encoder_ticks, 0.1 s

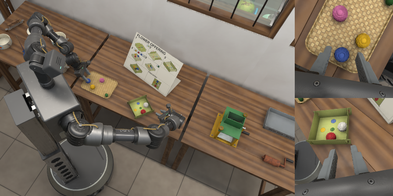R joints 72 30 -106 52 -39 46 -151, 604 -210 117, -6 74 -67, 100 8 0, 28. L joints 45 70 -97 125 -24 -35 -107, 330 323 69, 29 -26 -92, -67 -74 0, 49. Torso joints 872. Base. Camera 24 -808 1768, 30 39 -87, 84 -53 5
2862,2393,845,2640,1604,2576,333,28,2556,2846,945,3471,1779,1645,826,49,872,0,0,2048

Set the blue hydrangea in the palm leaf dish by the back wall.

2862,2394,846,2643,1604,2574,334,28,2556,2845,945,3471,1779,1645,825,49,872,0,0,2048
